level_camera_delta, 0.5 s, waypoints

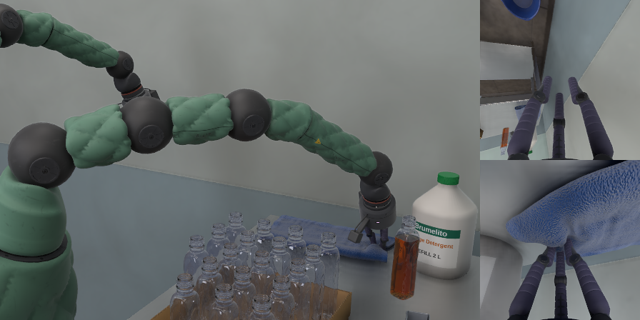R 351 601 1376, 21 90 39, -96 12 24, 18. L -237 439 1722, 36 91 20, -25 -11 96, 32. Camera 621, 0 28 96, 100 -2 0

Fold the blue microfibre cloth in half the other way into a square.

R498507499500499501489 L500500500
